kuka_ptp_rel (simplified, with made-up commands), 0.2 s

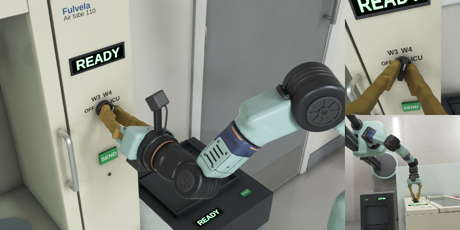R joints 36 49 93 60 -69 -7, 330 -419 1230, 0 -100 0, -90 0 -43, 8. Torso joints 889. Camera 666 153 1672, -53 -64 -56, -77 64 1

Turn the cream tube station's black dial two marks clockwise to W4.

GRIP(45.1)
